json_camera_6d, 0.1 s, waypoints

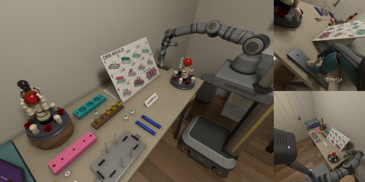R 206 -251 1154, 0 77 64, -60 51 -62, 18, tips 13 18 104, 13 61 105, 5 36 62. Base. Camera 1400, 0 -77 -64
{"arm": {"position": [0.206, -0.251, 1.154], "rotation": [0.801, 0.383, -0.461, -0.599, 0.509, -0.618], "gripper": 0.018, "thumb": [0.013, 0.018, 0.104], "index": [0.013, 0.061, 0.105], "middle": [0.005, 0.036, 0.062]}, "base": [0.000, 0.000, 0.000]}

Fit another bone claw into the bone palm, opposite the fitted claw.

{"arm": {"position": [0.206, -0.251, 1.155], "rotation": [0.799, 0.387, -0.461, -0.602, 0.503, -0.621], "gripper": 0.018, "thumb": [0.013, 0.020, 0.104], "index": [0.013, 0.059, 0.105], "middle": [0.005, 0.037, 0.062]}, "base": [0.000, 0.000, 0.000]}
